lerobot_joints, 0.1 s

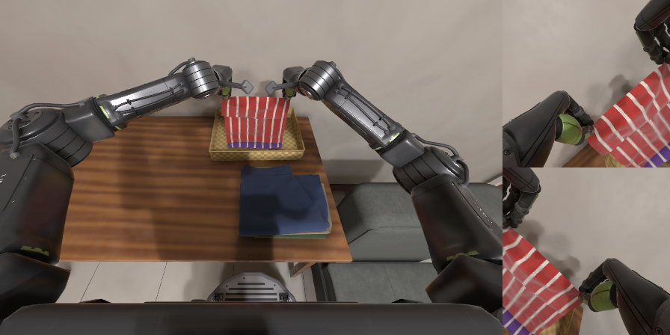R joints 69 29 -58 90 26 -67 43, 672 -121 1019, 42 -1 -91, 90 15 41, 0, tips 15 39 125, 21 51 126, 5 50 126, -13 47 122, -27 49 109. L joints 86 28 -83 88 32 -60 62, 674 80 1023, 43 0 -90, -89 16 -42, 0, tips 15 -37 125, 20 -50 125, 4 -48 125, -13 -47 122, -28 -49 109. Torso joints 393. Base. Head 0 52. Camera 99 0 1355, 61 0 -79, 0 -100 0
{"right_j1.pos": 69.1, "right_j2.pos": 28.7, "right_j3.pos": -57.6, "right_j4.pos": 89.7, "right_j5.pos": 26.3, "right_j6.pos": -66.5, "right_j7.pos": 43.2, "right_grip.pos": 0, "right_thumb_x.pos": 14.6, "right_thumb_y.pos": 38.8, "right_thumb_z.pos": 124.7, "right_index_x.pos": 20.5, "right_index_y.pos": 51.2, "right_index_z.pos": 125.7, "right_middle_x.pos": 4.5, "right_middle_y.pos": 50.2, "right_middle_z.pos": 125.6, "right_ring_x.pos": -12.7, "right_ring_y.pos": 46.7, "right_ring_z.pos": 122.0, "right_little_x.pos": -27.1, "right_little_y.pos": 48.8, "right_little_z.pos": 109.2, "left_j1.pos": 86.3, "left_j2.pos": 28.4, "left_j3.pos": -83.4, "left_j4.pos": 87.7, "left_j5.pos": 32.2, "left_j6.pos": -60.2, "left_j7.pos": 61.8, "left_grip.pos": 0, "left_thumb_x.pos": 14.8, "left_thumb_y.pos": -37.2, "left_thumb_z.pos": 124.8, "left_index_x.pos": 19.9, "left_index_y.pos": -49.8, "left_index_z.pos": 125.3, "left_middle_x.pos": 3.9, "left_middle_y.pos": -48.2, "left_middle_z.pos": 125.2, "left_ring_x.pos": -12.9, "left_ring_y.pos": -47.3, "left_ring_z.pos": 121.7, "left_little_x.pos": -27.9, "left_little_y.pos": -49.0, "left_little_z.pos": 109.4, "t1.pos": 393.1, "forward.pos": 0.0, "left.pos": 0.0, "turn_left.pos": 0.0, "pan.pos": 0.0, "tilt.pos": 51.9}

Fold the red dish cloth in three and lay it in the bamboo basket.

{"right_j1.pos": 67.5, "right_j2.pos": 27.5, "right_j3.pos": -58.2, "right_j4.pos": 86.2, "right_j5.pos": 23.2, "right_j6.pos": -62.0, "right_j7.pos": 43.5, "right_grip.pos": 0, "right_thumb_x.pos": 17.1, "right_thumb_y.pos": 57.9, "right_thumb_z.pos": 117.0, "right_index_x.pos": 20.1, "right_index_y.pos": 39.4, "right_index_z.pos": 121.4, "right_middle_x.pos": 4.8, "right_middle_y.pos": 45.2, "right_middle_z.pos": 123.2, "right_ring_x.pos": -12.7, "right_ring_y.pos": 47.2, "right_ring_z.pos": 122.0, "right_little_x.pos": -27.5, "right_little_y.pos": 49.6, "right_little_z.pos": 109.1, "left_j1.pos": 84.0, "left_j2.pos": 27.2, "left_j3.pos": -83.7, "left_j4.pos": 84.3, "left_j5.pos": 28.7, "left_j6.pos": -56.7, "left_j7.pos": 62.5, "left_grip.pos": 0, "left_thumb_x.pos": 17.2, "left_thumb_y.pos": -57.3, "left_thumb_z.pos": 117.3, "left_index_x.pos": 19.4, "left_index_y.pos": -38.9, "left_index_z.pos": 121.6, "left_middle_x.pos": 4.5, "left_middle_y.pos": -43.7, "left_middle_z.pos": 123.0, "left_ring_x.pos": -12.8, "left_ring_y.pos": -48.0, "left_ring_z.pos": 121.7, "left_little_x.pos": -27.7, "left_little_y.pos": -49.7, "left_little_z.pos": 109.4, "t1.pos": 393.1, "forward.pos": 0.1, "left.pos": -0.1, "turn_left.pos": 0.0, "pan.pos": 0.1, "tilt.pos": 51.8}
